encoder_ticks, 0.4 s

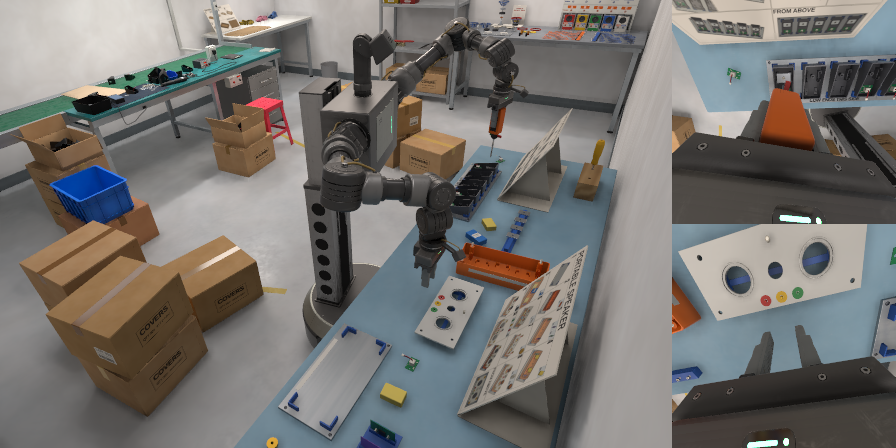R joints 126 70 -133 114 -77 8 -38, 408 -494 105, -1 1 -100, -19 -98 -1, 32. L joints 133 43 -128 104 -77 28 118, 501 368 244, 0 0 -100, -45 -89 0, 42. Torso joints 679. Base. Camera 541 -1395 931, -34 75 -57, 93 37 -6
3486,2840,531,3345,1170,2139,1612,32,3565,2537,596,3233,1171,2367,3386,42,679,0,0,2048

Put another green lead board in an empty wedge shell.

3522,2892,479,3122,1137,2154,1341,32,3566,2537,596,3233,1171,2367,3386,32,679,0,0,2048
